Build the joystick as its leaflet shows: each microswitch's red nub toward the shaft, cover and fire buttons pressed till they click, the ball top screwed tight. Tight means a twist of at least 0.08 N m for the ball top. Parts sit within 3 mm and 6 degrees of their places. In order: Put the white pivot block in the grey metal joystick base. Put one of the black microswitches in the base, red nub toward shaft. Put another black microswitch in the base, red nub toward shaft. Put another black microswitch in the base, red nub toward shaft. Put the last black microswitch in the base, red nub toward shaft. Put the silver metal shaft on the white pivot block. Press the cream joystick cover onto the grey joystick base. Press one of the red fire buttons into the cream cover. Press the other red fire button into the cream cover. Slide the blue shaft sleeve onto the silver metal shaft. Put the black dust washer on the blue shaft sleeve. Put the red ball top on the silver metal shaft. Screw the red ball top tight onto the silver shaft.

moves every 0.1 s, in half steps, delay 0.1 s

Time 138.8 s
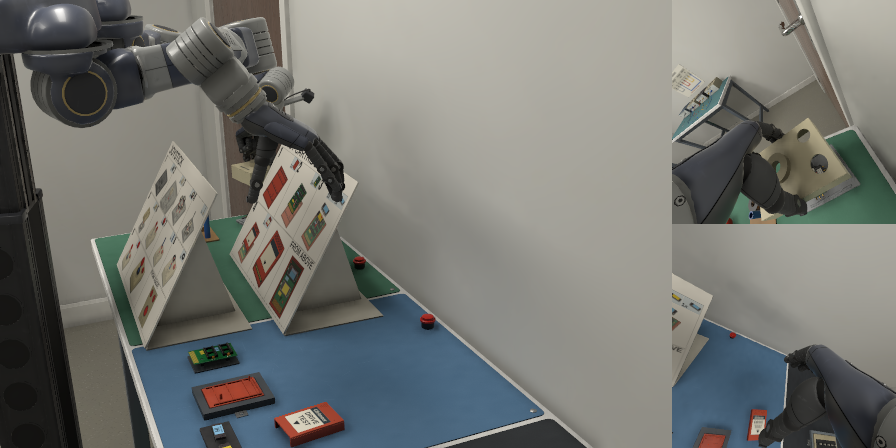C520 R482585527500600500599500512096t515488623i521606624m504606625r487607622l472604602e460542594 L452629725500600499556499417091t515505624i524399625m506399625r490457556l478458551e397556727

hold
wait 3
L499498496
hold
hold
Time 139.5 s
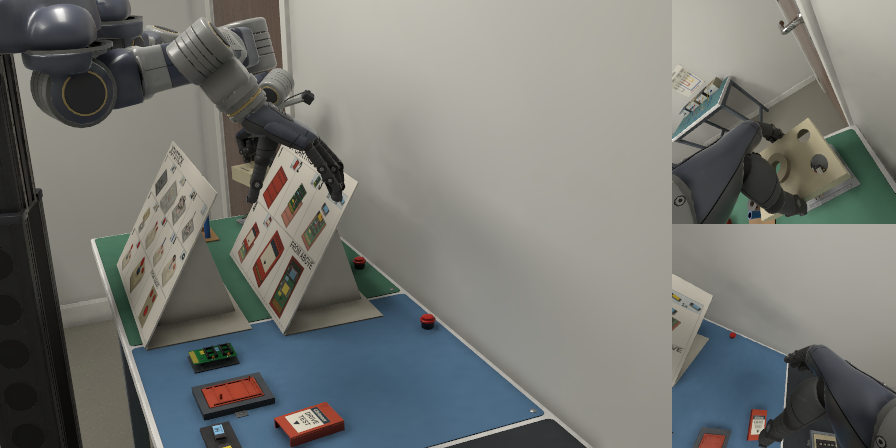C520 R482585527500600500599500512096t515488623i521606624m504606625r487607622l472604602e460542594 L452629725500600499556499417091t515505624i524399625m506399625r490457556l478458551e397557727

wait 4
L498518498
L498538498
L498550500502500500500e513522496
L496552500
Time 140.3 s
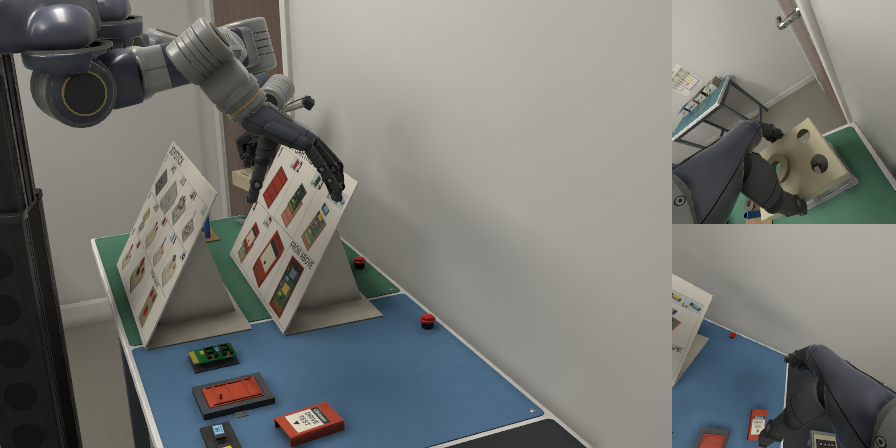C520 R482585527500600500599500512096t515488623i521606624m504606625r487607622l472604602e460542594 L452634725500600499556499417091t515505624i524399625m506399625r490457556l478458551e398559727

L498550500
L498546498500500500500
L498542498
L498540498
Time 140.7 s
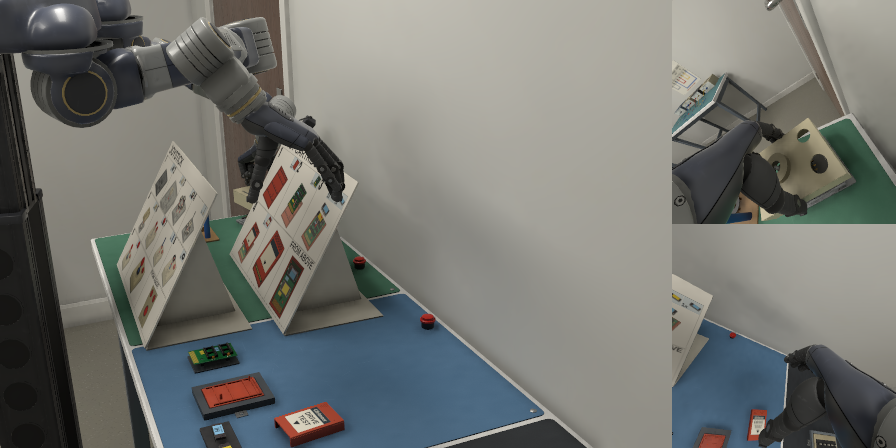C520 R482585527500600500599500512096t515488623i521606624m504606625r487607622l472604602e460542594 L452647725499600499556500417091t515505624i524399625m506399625r490457556l478458551e400567725

L498534498e509516495
L498528498e511510495
L498520498
L498512498
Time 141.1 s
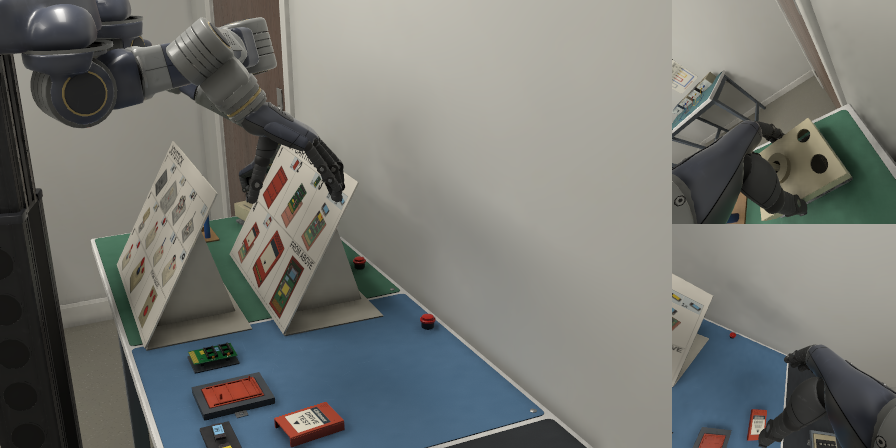C520 R482585527500600500599500512096t515488623i521606624m504606625r487607622l472604602e460542594 L452655725499600499556500417091t515505624i524399625m506399625r490457556l478458551e401570724

L496504498
L498500498
hold
hold
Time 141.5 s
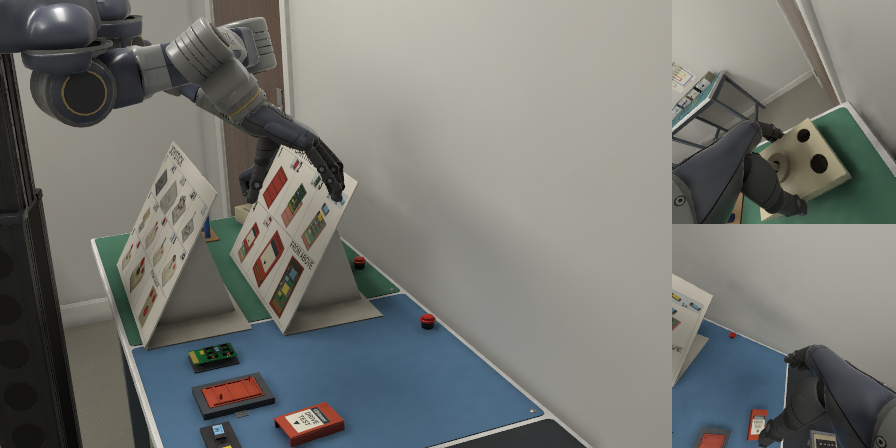C520 R482585527500600500599500512096t515488623i521606624m504606625r487607622l472604602e460542594 L452656725499600499556500417090t515505624i524400625m506399625r490457556l478458551e401570724

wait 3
Lt501465500i500519502m499517500r500500501
L498502498t502453497i499525502m499523499
L498506498t502452496m499524499
L498512498i499525502r499500500
L498518498
L498522498
L498526498t503451495i498526502m500524499r500499499
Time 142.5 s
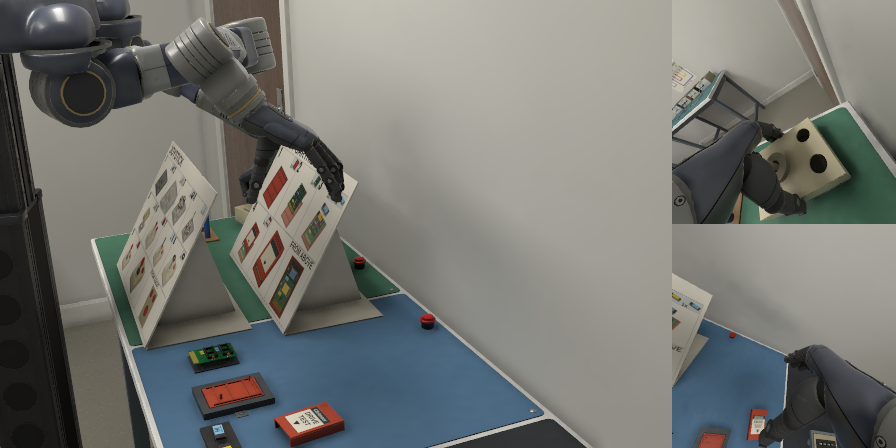C520 R482585527500600500599500512096t515488623i521606624m504606625r487607622l472604602e460542594 L452656725499600500556501417090t514504624i524400625m506399625r490457556l478458551e402571723

L496530500
L496530500
L496528500
L496518500
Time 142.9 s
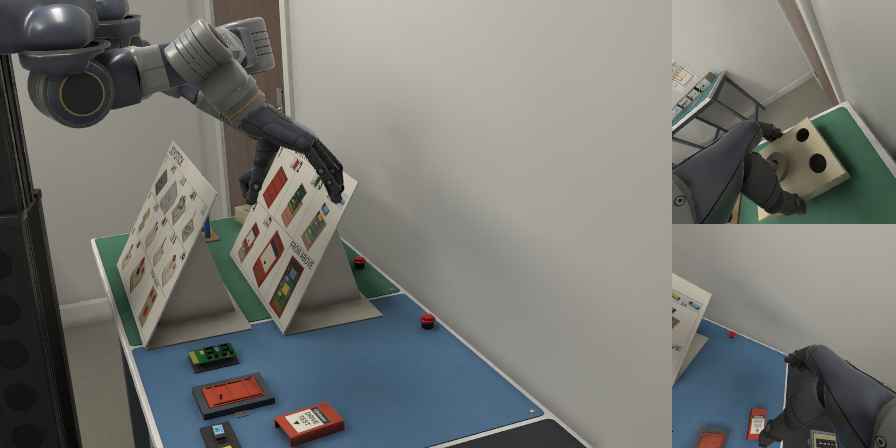C520 R482586526500600500599500512096t515488623i521606624m504606625r487607622l472604602e460542594 L452657725499600501556501417090t514504624i523399625m506399625r490457556l478458551e402572723

L496510500
L496500500
L496494500
L496494500
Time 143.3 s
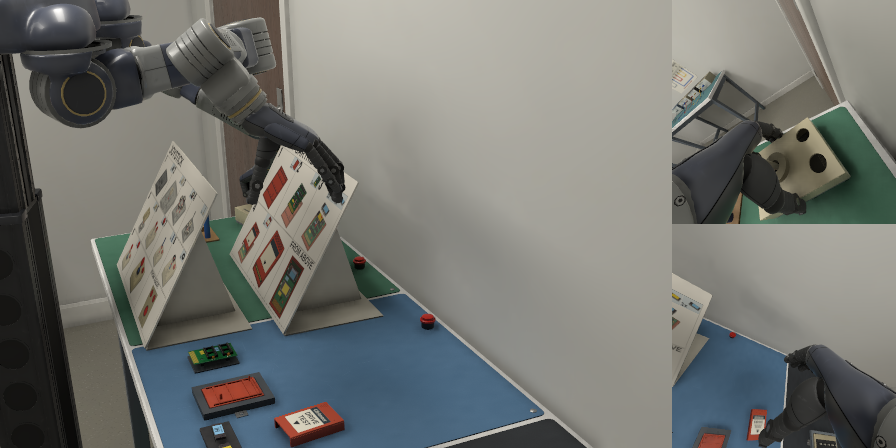C520 R482586527500600500599500512096t515488623i521606624m504606625r487607622l472604602e460542594 L452656725499600500556500417090t514504624i523399625m506399625r490457556l478458551e401571723

L496494500
hold
hold
hold
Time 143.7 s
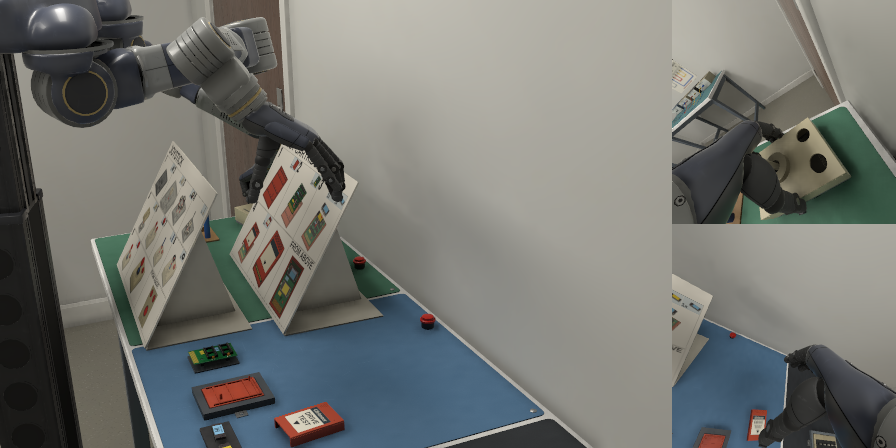C520 R482585527500600500599500512096t515488623i521606624m504606625r487607622l472604602e460542594 L452656725499600499556500417090t514504624i524399625m506399625r490457556l478458551e401571723

hold
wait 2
L498496498t501475501i499513502m500512500e508494501
L498498498t501500500i500501500m500501500
Lt500502500i500499500m500499500
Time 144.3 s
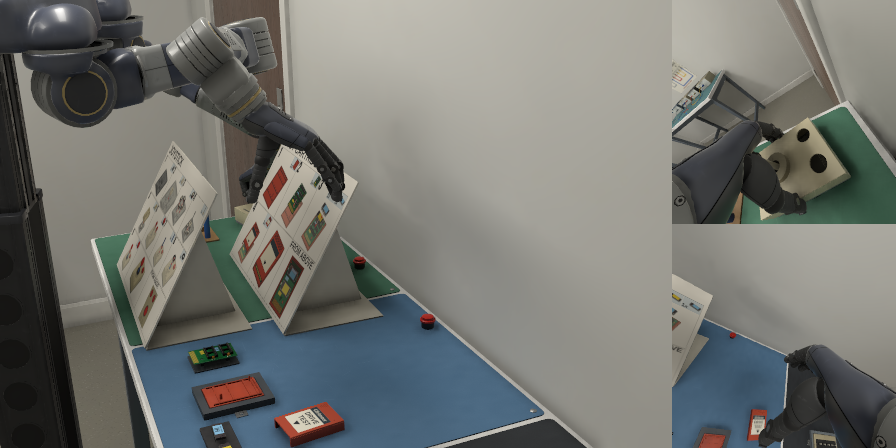C520 R482585527500600500599500512096t515488623i521606624m504606625r487607622l472604602e460542594 L452656725499600500556500417092t515505624i524398624m506398625r490457556l478458551e402570724

L498498500t500503500i500498500m500498500
Lt500503500i500497500m500496500
L498494498t500505499i500495499m500496500r500501502l500501502
R498500498 L499476496i500497499r500500504l500502504
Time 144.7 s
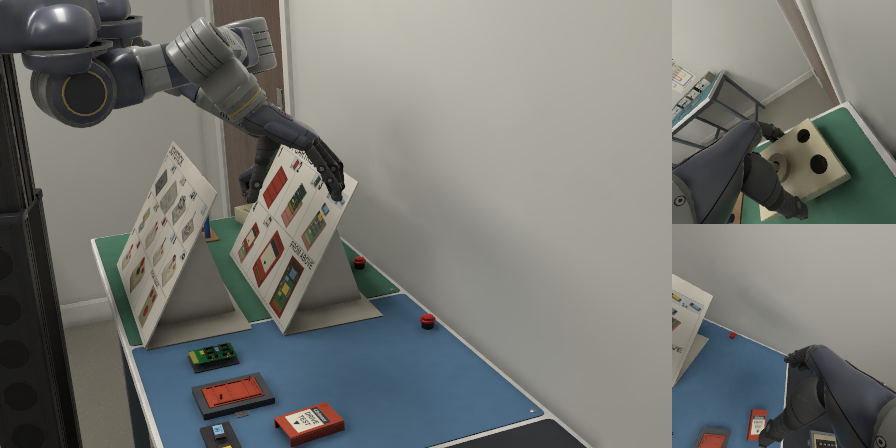C520 R482585527500600500599500512096t515488623i521606624m504606625r487607622l472604602e460542594 L452655725499600500556500417096t514510623i524394624m506394625r490457556l478459552e401570724

L497454494i500499500r500501504l500501503
L490440481494500499500i500501500r500503504l501502503
L486432470488500501500t501500500r500503504l501502503e483466510
L488434464484510502500r500502504
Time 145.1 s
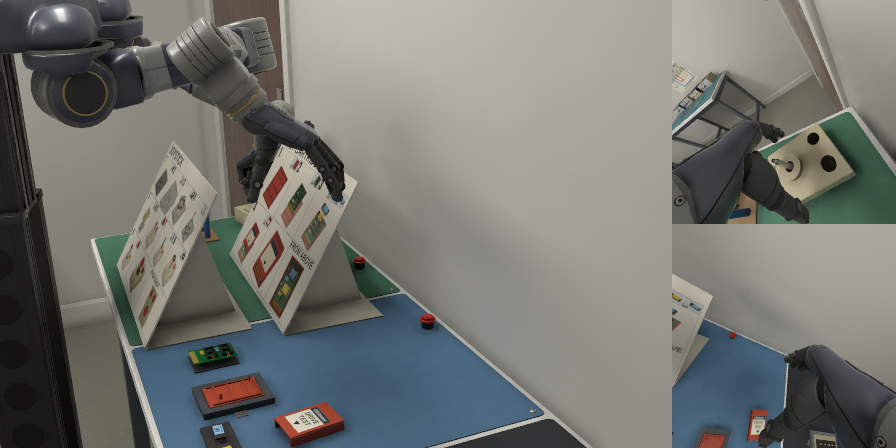C520 R482585527500600500599500512096t515488623i521606624m504606625r487607622l472604602e460542594 L450643722499600495556496417096t515513623i524394624m506393625r490460562l479461556e398564726

L492440465479524503500r500501503
L496444465475528503500r500500502l500500501
L500444466473528505500r500500502l500499501
L504444464475528507500e498466504
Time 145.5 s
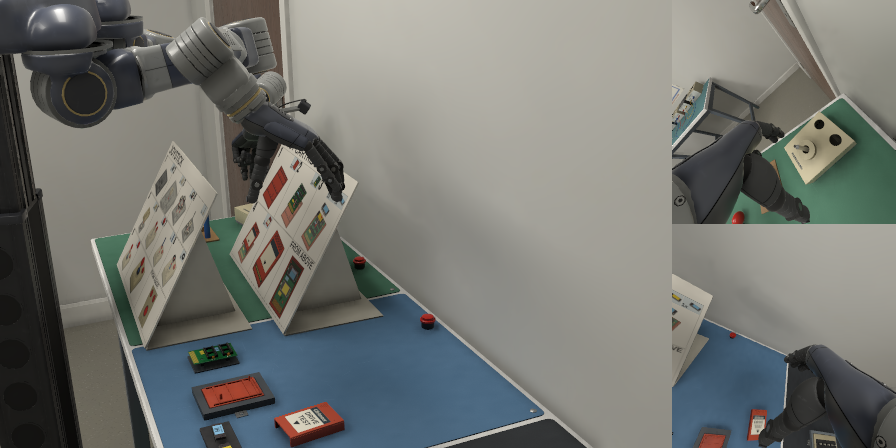C520 R482585527500600500599500512096t515488623i521606624m504606625r487607622l472604602e460542594 L449630714494597478539482410096t515512623i524394624m506393625r490460565l478462558e393557727

L508442465479530507500r500499501l501499501e508462503
L510444465485534506500e518448502
L512446465492536503500l500500501e520444498
L514448466496536501500l500500501e518454498
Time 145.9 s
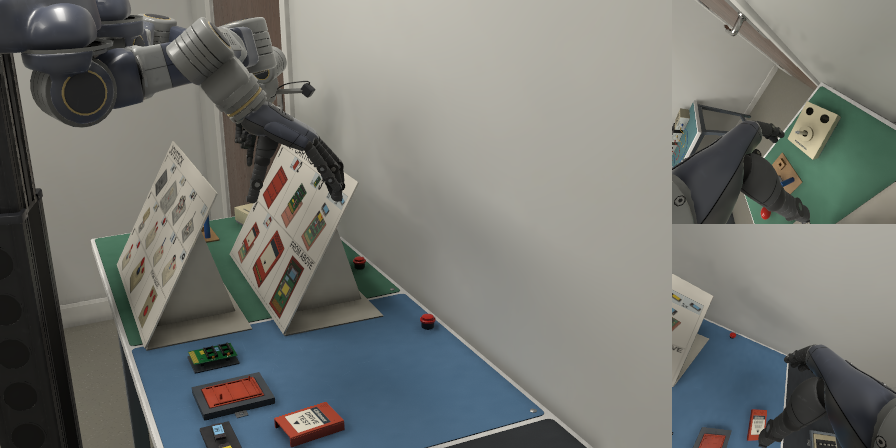C520 R482585527500600500599500512096t515488623i521606624m504606625r487607622l472604602e460542594 L451618706483594470517473405096t516512623i524394624m506393625r490460566l479461559e395546727

L514452467500536498500e517464496
L513458473505536495500e513470496
L513462473507536493500
L513462475507536491500
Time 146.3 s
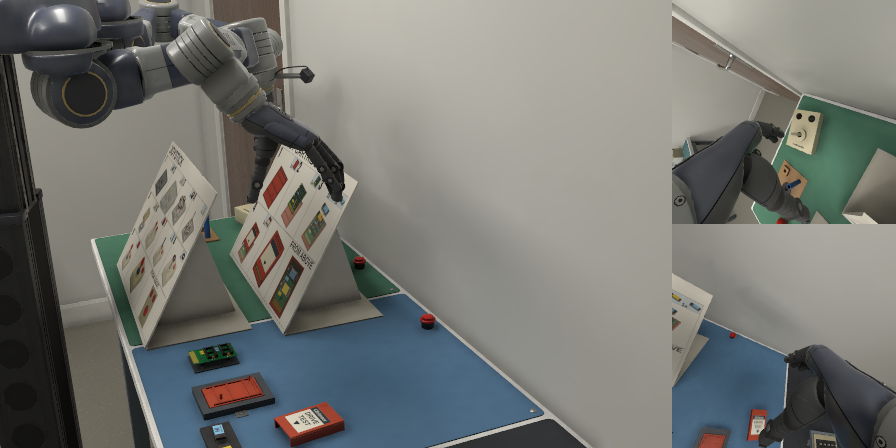C520 R482585527500600500599500512096t515488623i521606624m504606625r487607622l472604602e460542594 L454609700478595479489476404096t516512623i524394624m506393625r490460566l479461560e398539727

L511464477509536491500
L511466479509534489500
L513466479508534487500
L510468481506534487500
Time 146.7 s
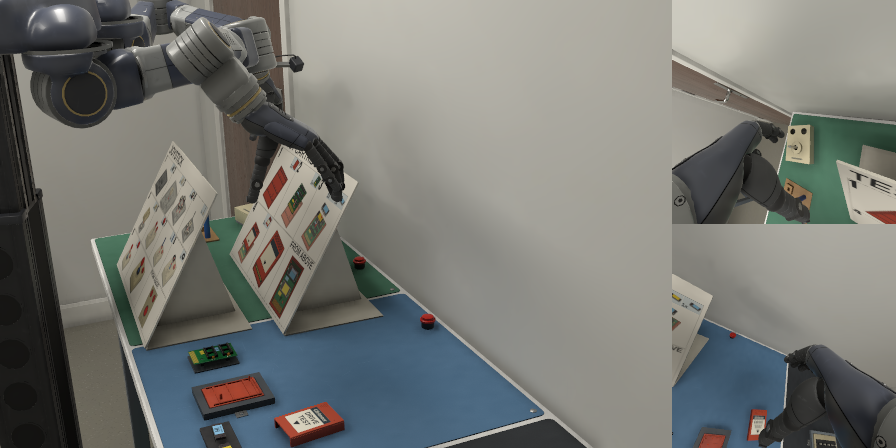C520 R482585527500600500599500512096t515488623i521606624m504606625r487607622l472604602e460542594 L457602696481598489465483408096t516512623i524394624m506393625r490460566l479461560e397536726

L510468481506534485500e480484498
L512466481506534485500
L514466482504534486500e475508503
L514466482502536486500
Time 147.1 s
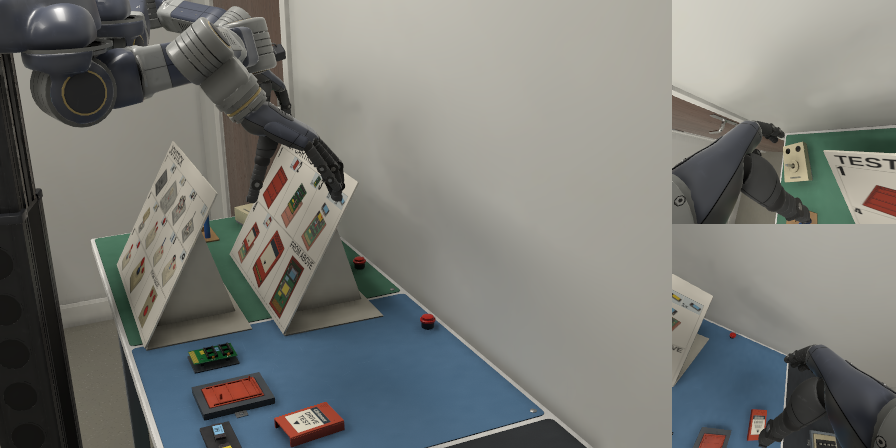C520 R482585527500600500599500512096t515488623i521606624m504606625r487607622l472604602e460542594 L461594693491600498438493422096t516512623i524394624m506393625r490460566l479461560e391534726

L514464484501536488500
L514462488501534490500
L511464489499530492500
L500480496499524496500
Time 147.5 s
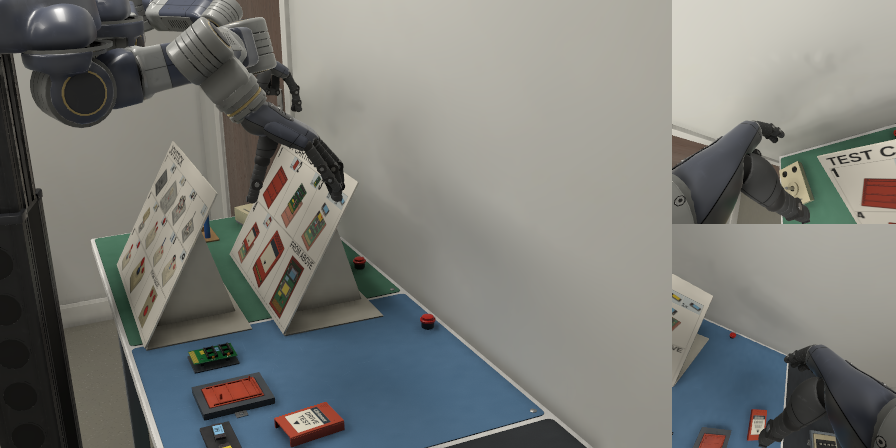C520 R482585527500600500599500512096t515488623i521606624m504606625r487607622l472604602e460542594 L465586690499600500419499441096t516512623i524394624m506393625r490460566l479461560e384535726

L489496505500518498500
hold
hold
hold
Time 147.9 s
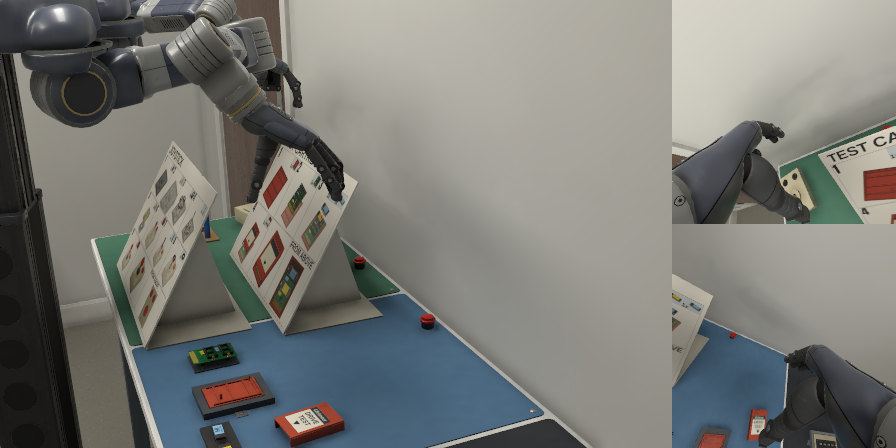C520 R482585527500600500599500512096t515488623i521606624m504606625r487607622l472604602e460542594 L464586691500600501415500448096t516512623i524394624m506393625r490460566l479461560e379538726

hold
L496498498
hold
hold
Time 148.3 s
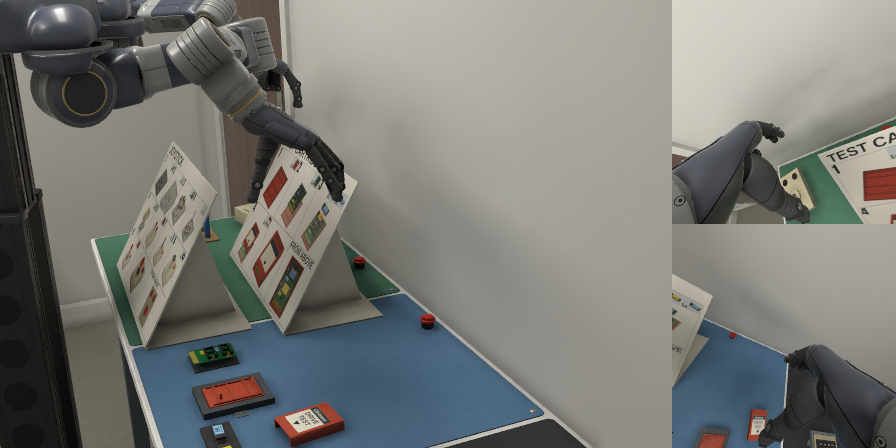C520 R482585527500600500599500512096t515488623i521606624m504606625r487607622l472604602e460542594 L464586691500600500415500448096t516512623i524394624m506393625r490460566l479461560e379538726

hold
B500496497
B500486490
B500472481
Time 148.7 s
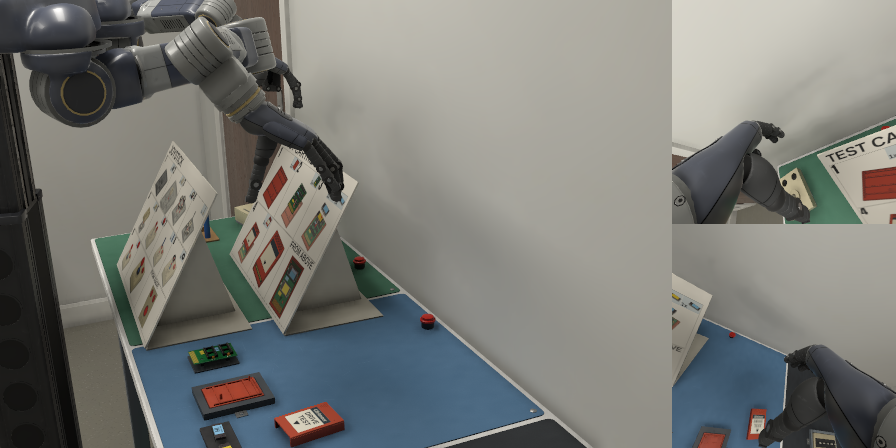C520 R481585526500600499599500511096t515488623i521606624m504606625r487607622l472604602e460542593 L464586690500600500414500448096t516512623i524394624m506393625r490460566l479461560e379538726

B501459472
B501449465
B500443461
B499440459
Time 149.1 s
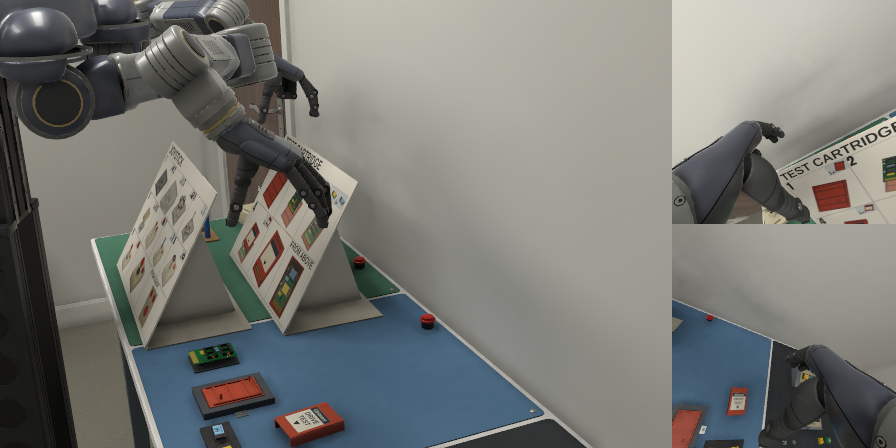C520 R476586491499600500600501500096t515488623i521606624m504606625r487607622l472604602e462542560 L476586656499600501409500458096t515512623i524394624m506393625r490460566l479461560e397537701

B500441459
L494500506498500498500 B500445462
B500453467
B500463473
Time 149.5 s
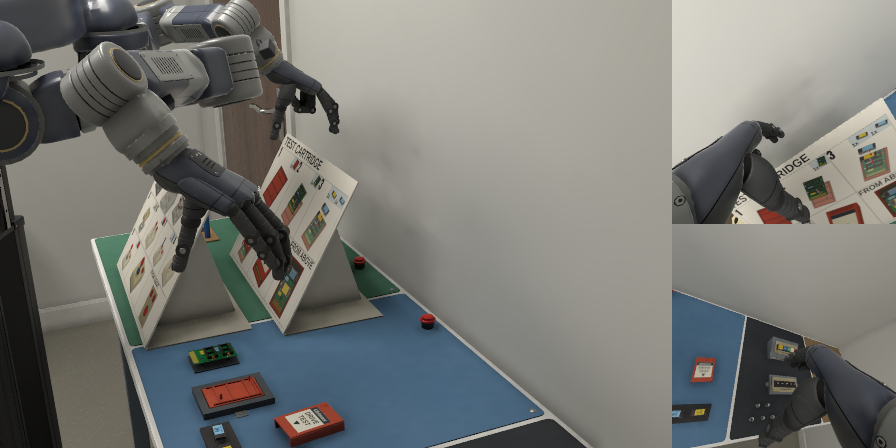C520 R465585459500600500599500490096t515488623i521606624m504606625r487607622l472604602e459542534 L483586623500600500405500468096t515512623i524394624m506393625r490460566l479461560e407538680

B500475482
B500488492
L498502512
hold
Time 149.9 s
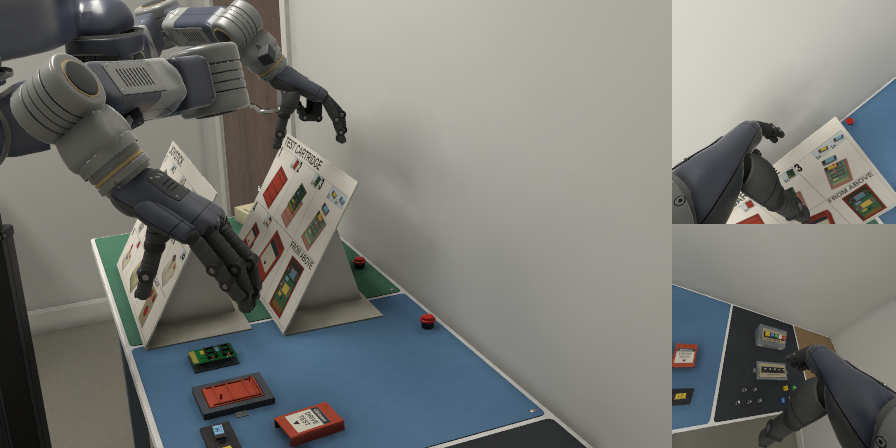C520 R460586445500600501599500485096t515488623i521606624m504606625r487607622l472604602e457542517 L485585608500600501404500472096t515512623i524394624m506393625r490460566l479461560e413538666

hold
hold
hold
hold
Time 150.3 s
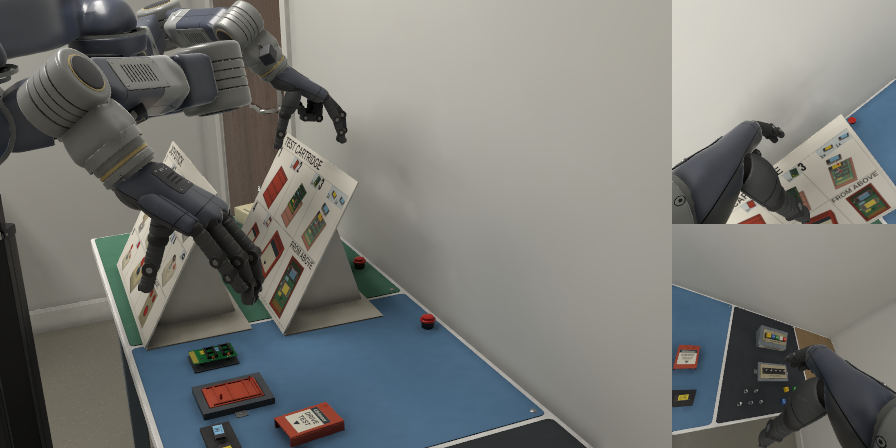C520 R460585447500600500599500485096t515488623i521606624m504606625r487607622l472604602e457542517 L486586610500600500404500472096t515512623i524394624m506393625r490460566l479461560e413538666

hold
hold
hold
hold
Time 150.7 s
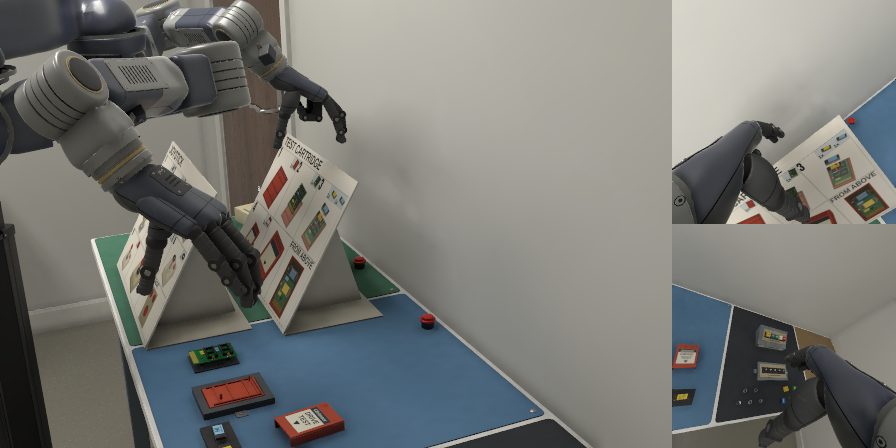C520 R460585447500600500599500485096t515488623i521606624m504606625r487607622l472604602e457542517 L485586610500600500404500472096t515512623i524394624m506393625r490460566l479461560e413538666

hold
hold
hold
hold
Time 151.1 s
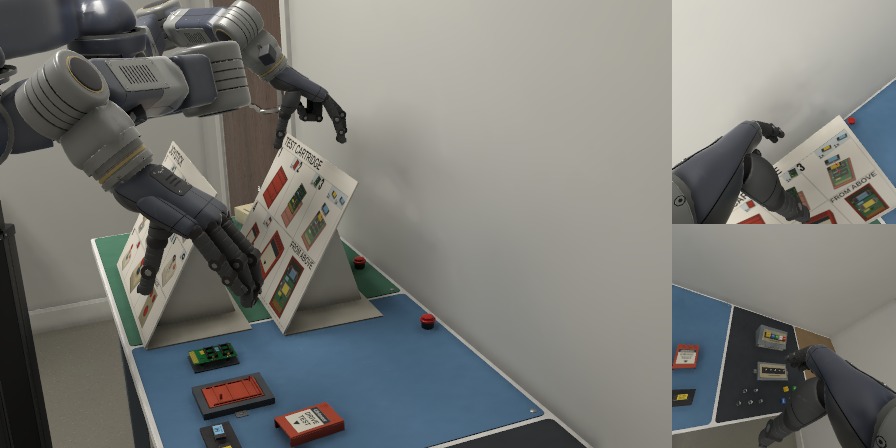C520 R460585447500600500599500485096t515488623i521606624m504606625r487607622l472604602e457542517 L486586610500600500404500472096t515512623i524394624m506393625r490460566l479461560e413538666

hold
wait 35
L520494501t500496501i500503501m500503500
L547490503t500484502i500516502m500511501
L572496496500498500500t499483501i500517501m500513500
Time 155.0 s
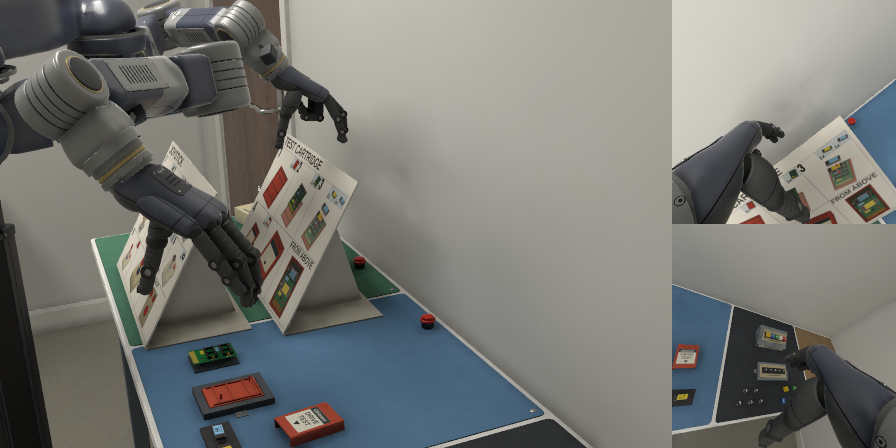C520 R460585447500600500599500485096t515488623i521606624m504606625r487607622l472604602e457542517 L489585610500600500404500472096t516510623i524396624m506395625r490460566l479461560e417538666

L587504484500494500500t499486500i500514500m500512500e586494480
L588516467498484498500t500489500i500511500m500512500e602494465
L580528454498474498500t500485500i500513500m500512500e611500454
L568536442500470498500t500491500i500512500m500512500e615510441
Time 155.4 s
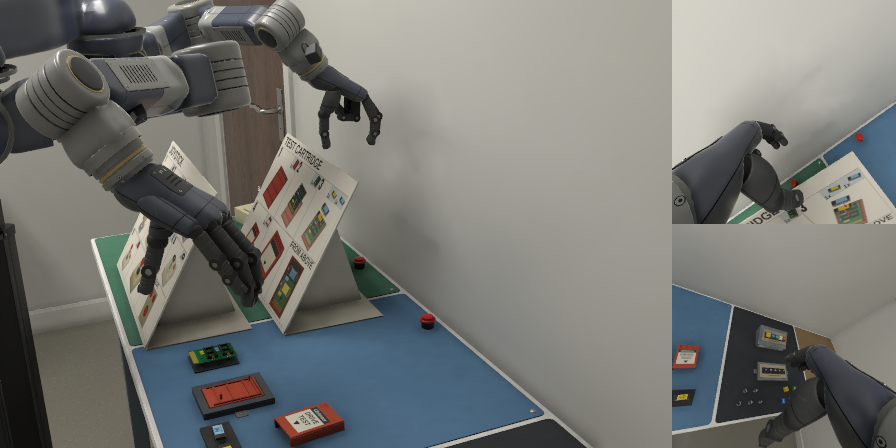C520 R460585447500600500599500485096t515488623i521606624m504606625r487607622l472604602e457542517 L508588605500600498407499464063t515492624i524415625m506411625r490460566l479461560e438538658

L559544435500468498500t500495500i500505500m500512500e609518432
L551552430500468498500t500497500i500503500m500505500e600526425
L542556429500468498500m500505500e591530416
L535562430500470498500t500501500i500500501m501500500e579534414
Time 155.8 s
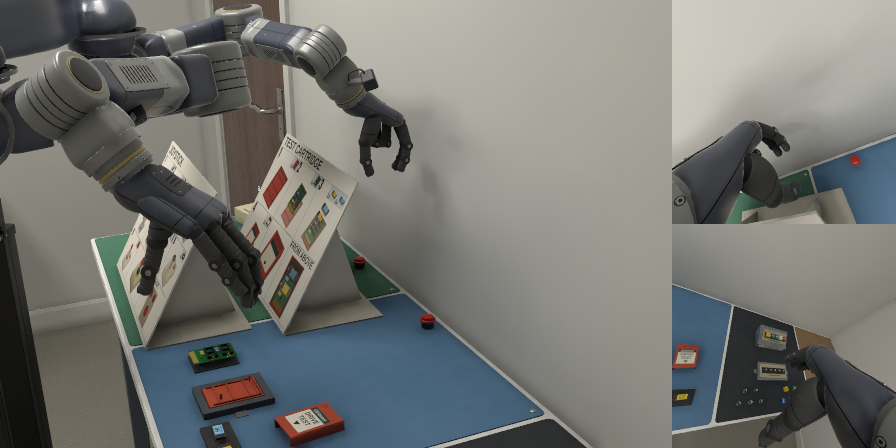C520 R460585447500600500599500485096t515488623i521606624m504606625r487607622l472604602e457542517 L520597593500600498416499445045t515484624i524424625m506424625r490460566l479461560e455541646

L531568433500472498500t500494499i500504500m500505499r500500499l500500499e565544418
L527572437502474500500t500499500i500501500m500501500r500501500l501500500e555546415
L522576442502476500500t500493499i500504499m500504499r500500499l500500499e546548413
L521582451502476500500t500501501i500499500m500499501r500500501l500500501e533548421
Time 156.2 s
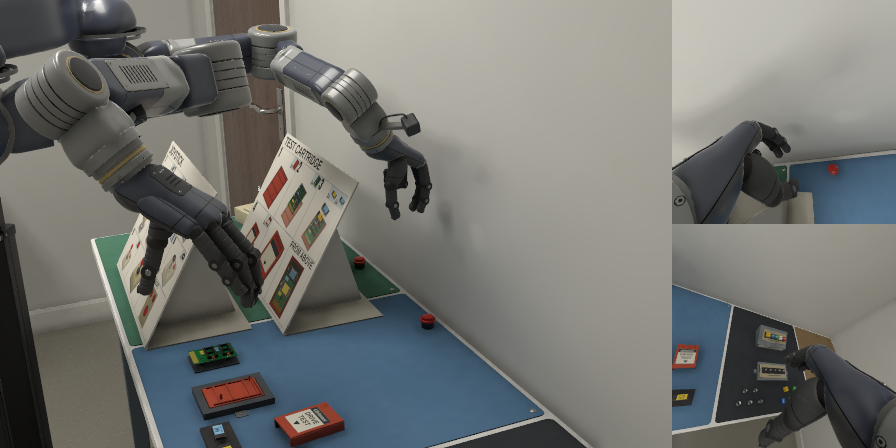C520 R460585447500600500599500485096t515488623i521606624m504606625r487607622l472604602e457542517 L528615577500600498432499427038t515480624i524427625m506426625r490460566l479461559e472553623

L521588463502476500500t500501500e523554424
L518594483502478500500e515556433
L516594502500478500500m500499500e505554449
L514580516500478498500e499546464
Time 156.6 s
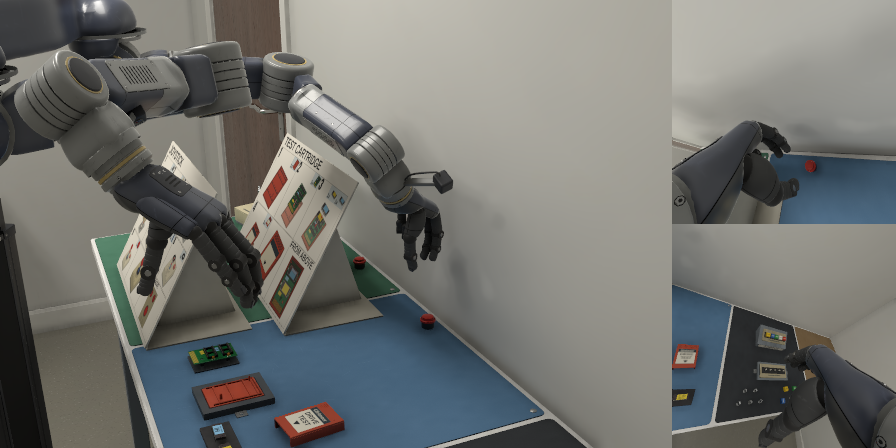C520 R460585447500600500599500485096t515488623i521606624m504606625r487607622l472604602e457542517 L533635570500600500447500416039t515480624i524426625m506426626r490460566l478461560e475564609

L510562525500482498500
L505542523500488500500
L503526518500492500500
L500514512500494500500
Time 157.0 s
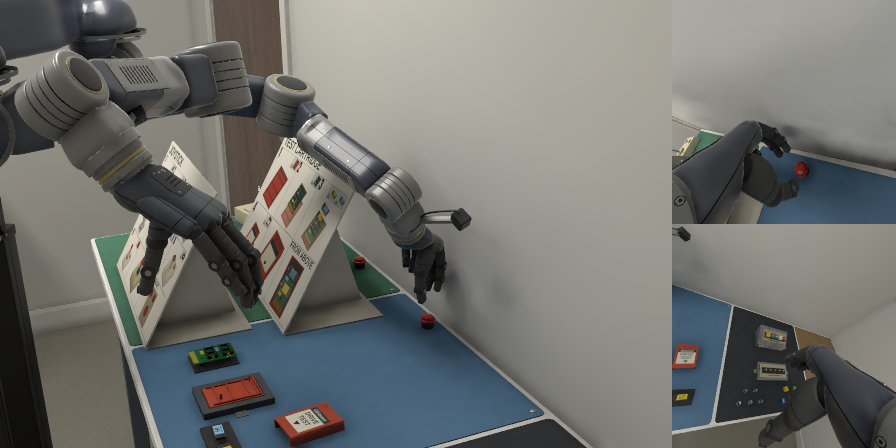C520 R460585447500600500599500485096t515488623i521606624m504606625r487607622l472604602e457542517 L535648575500600500457500410040t515480624i524426625m506425626r490460566l478461560e474570606

L499508506500496500500
L498504502
hold
hold
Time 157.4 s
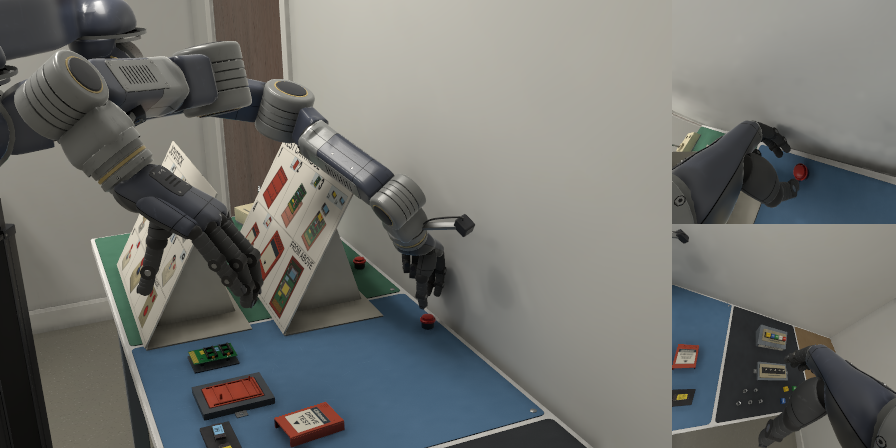C520 R460585447500600500599500485096t515488623i521606624m504606625r487607622l472604602e457542517 L536650576500600500460500409040t515480624i524426625m506425626r490460566l478461560e474571605

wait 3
L498512500
L498526498
L495530497
L495530497
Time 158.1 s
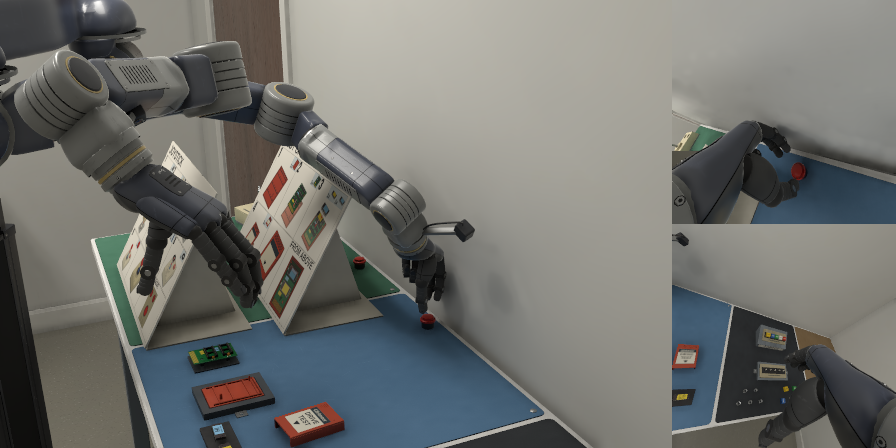C520 R460585447500600500599500485096t515488623i521606624m504606625r487607622l472604602e457542517 L536653576500600500460500409040t515480624i524426625m506425625r490460566l478461560e474573604

L498528498
L498522500
L496512501
hold
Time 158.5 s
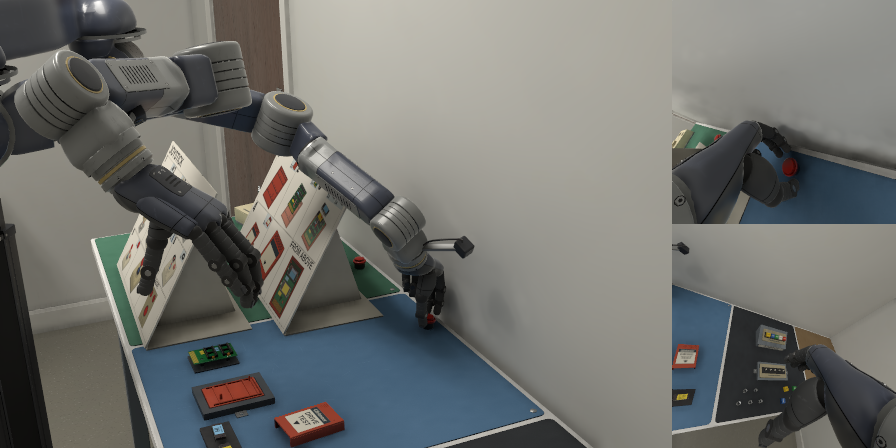C520 R460585447500600500599500485096t515488623i521606624m504606625r487607622l472604602e457542517 L535660576499600500460500409040t515480624i524426625m506425625r490460566l478461560e473577601

L498498500
Lt500496500i500505500m500505500
Lt500495500
Li500505500m500505500
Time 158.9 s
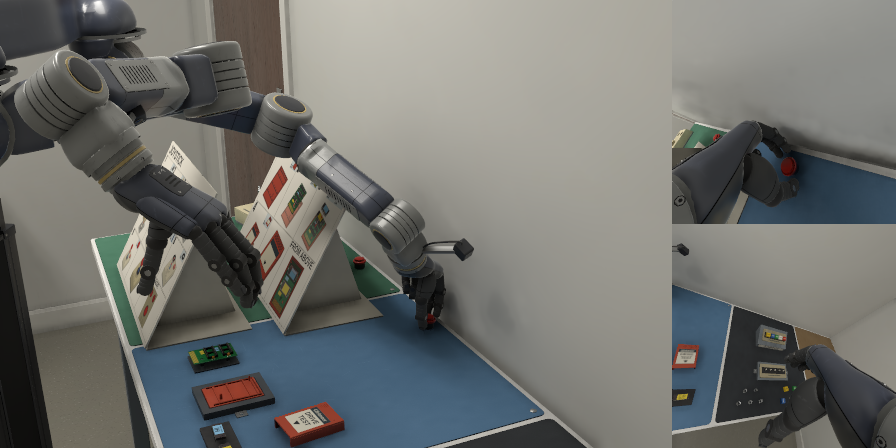C520 R460585447500600500599500485096t515488623i521606624m504606625r487607622l472604602e457542517 L535660576500600500460500409036t515479624i524428626m506428626r490460566l478461560e473577601

Lt500496500i500506500m500505500
Lt500497500i500505500m500505500
Lt500497500i500506500m500505500
Lt500496500i500506500m500506500
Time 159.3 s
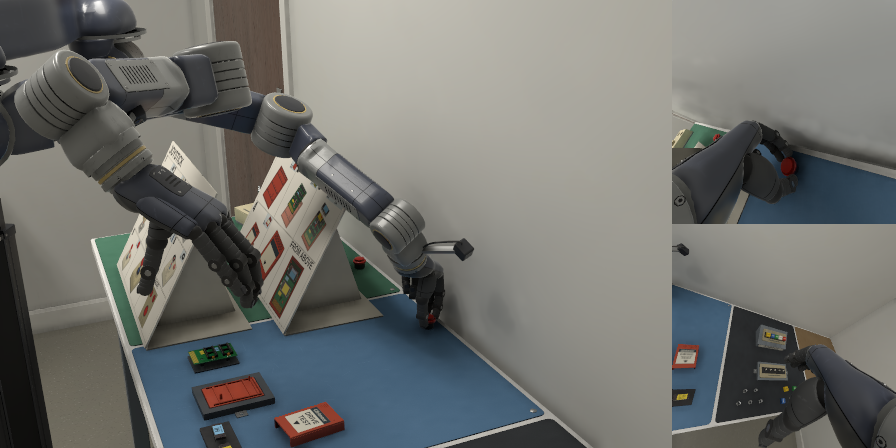C520 R460585447500600500599500485096t515488623i521606624m504606625r487607622l472604602e457542517 L535660576500600500460500409025t515474624i524435626m506434626r490460566l478461560e473577601

Lt500501500i500501500m500506500
Lt500499499i500502499m500501499
Lt501493499i499503499m500501499r500500498l500500498
Lt501491499i499504499r500500497l501500497
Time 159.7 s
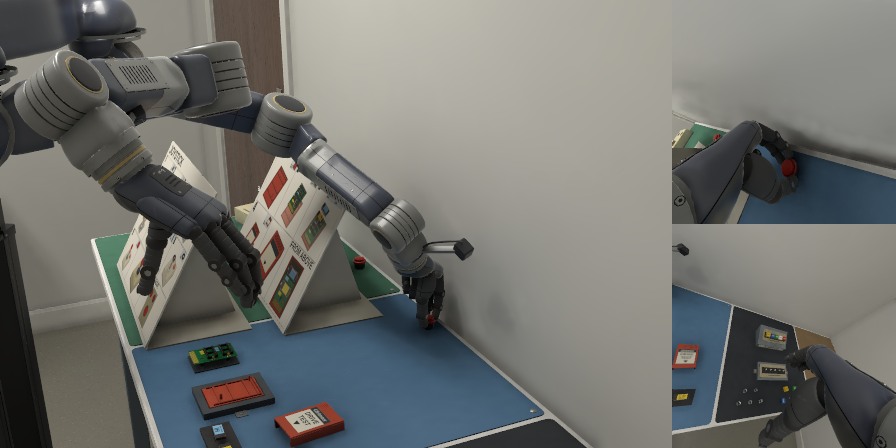C520 R460585447500600500599500485096t515488623i521606624m504606625r487607622l472604602e457542517 L535660576500600500460500409023t515475624i524437625m506437625r490460566l478461560e473577601

Lt500493499i499503499
Lt500495499m500502499r500500497l501500497
Lr500500497
hold
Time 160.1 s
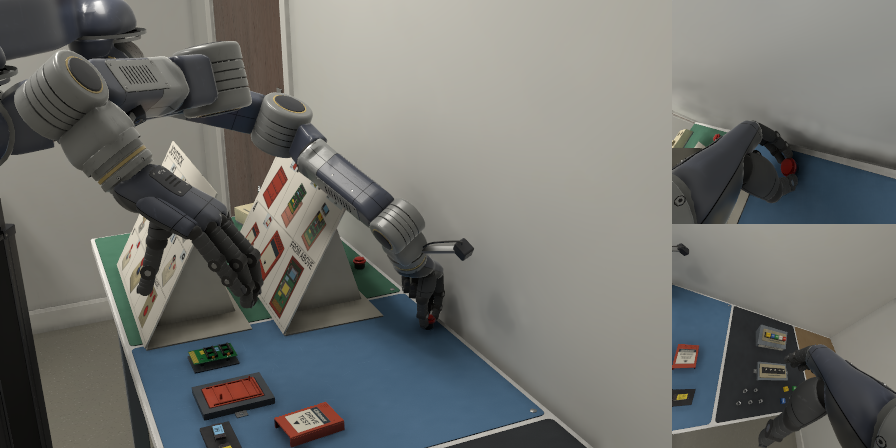C520 R460585447500600500599500485096t515488623i521606624m504606625r487607622l472604602e457542517 L535660576500600500460500409022t515474624i524437625m506437625r490460562l479461556e473577601

Lr500499498l500499499
hold
L498488500
L495470497e507480505
L491448491e511470508
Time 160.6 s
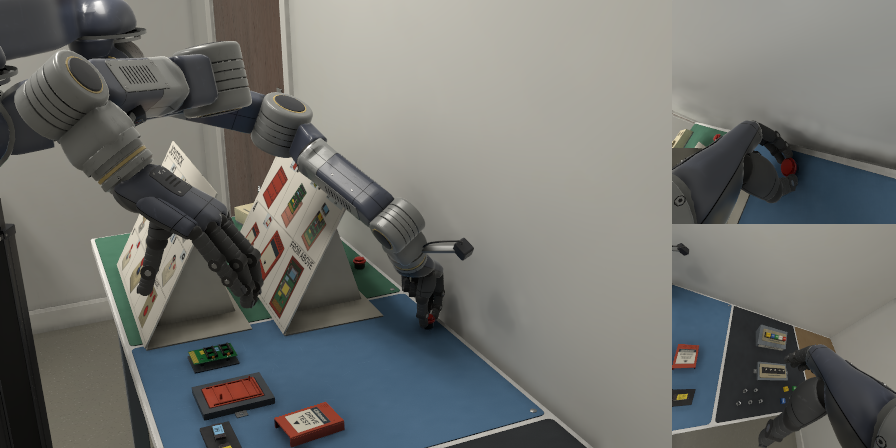C520 R460585447500600500599500485096t515488623i521606624m504606625r487607622l472604602e457542517 L535658576500600500460500409022t515474624i524437625m506437625r490459560l479460555e474575602

L482428484502498502500e510464511
L475414479503496506500r500499499l500500499e511462507
L471408478503494510500t500493498i500504499e512458498
L471404480504498512500m500503499r500499498l500499498e512456496
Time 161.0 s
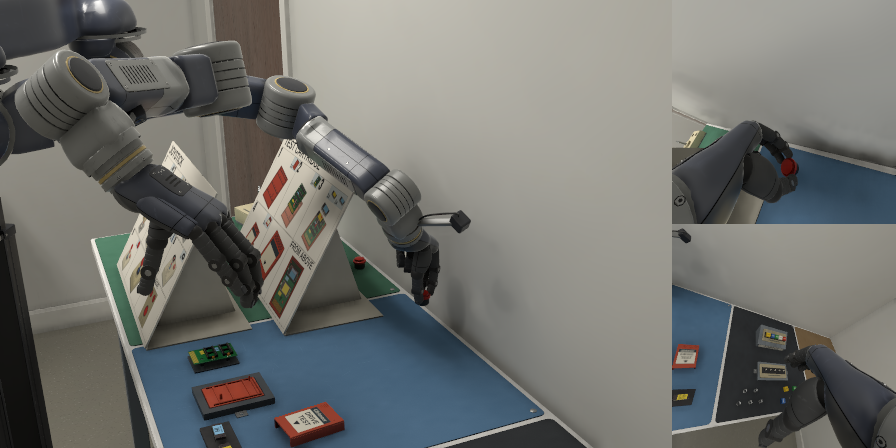C520 R460585447500600500599500485096t515488623i521606624m504606625r487607622l472604602e457542517 L531642572497600501461500408022t515474624i524437625m506437625r490459560l479460554e476566605

L469402482504506514500e508454503
L468404488504514514500t501493499r499500498e506452511
L467404497504518514500e503446518
L466404505504522512500e499434524
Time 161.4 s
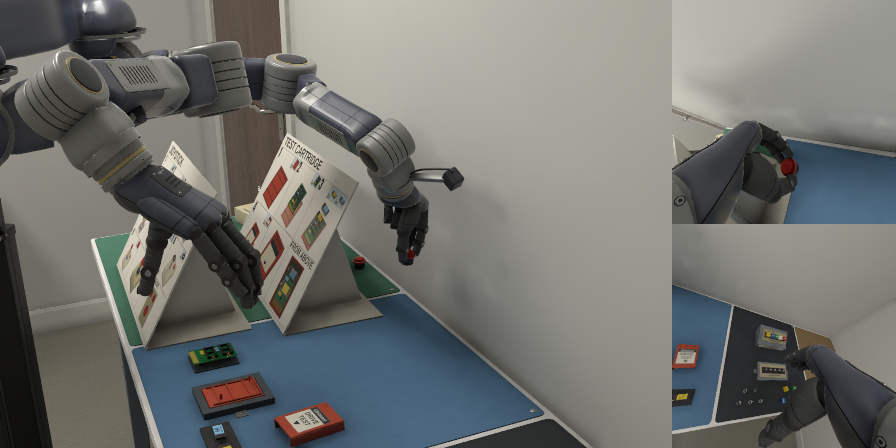C520 R460585447500600500599500485096t515488623i521606624m504606625r487607622l472604602e457542517 L525621569489599505456499410022t515474624i524437625m506437625r490458558l478459553e477555608

L465404511503524508500e494412527
L463408521503526504500e481388537
L458414534500528500500e467396553
L452422545498530498500
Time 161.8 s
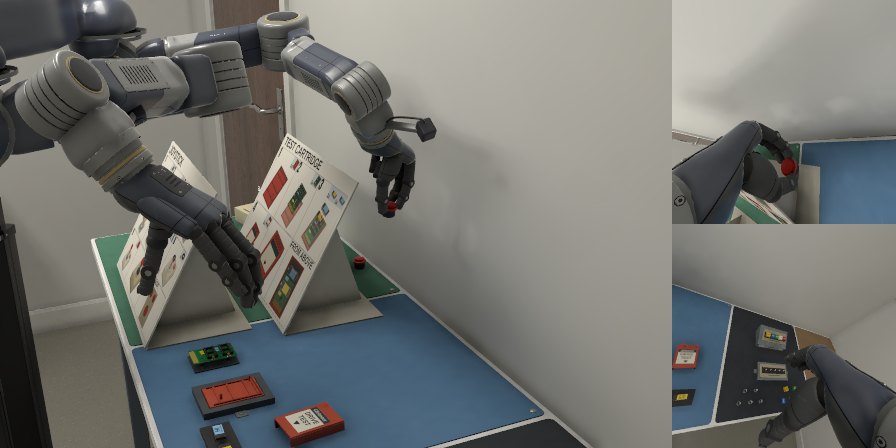C520 R460585447500600500599500485096t515488623i521606624m504606625r487607622l472604602e457542517 L517600573486599510439499421022t515474624i524437625m506437625r490458558l478459553e473533618

L449434556495534497500e445478599
L449448564493534495500e439526612
L445462568491532493500e429550611
L443474569489532492500e410540606
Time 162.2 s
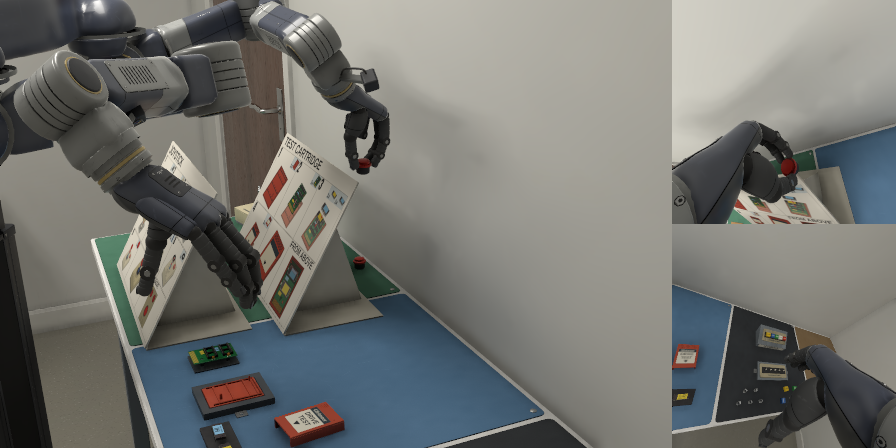C520 R460585447500600500599500485096t515488623i521606624m504606625r487607622l472604602e457542517 L506587586493599508421499439022t515474624i524437625m506437625r490458558l478459553e459535641

L441484569489532493500e389528601
L437492570491532495500
L435502570492532497500
L442508561493526497500
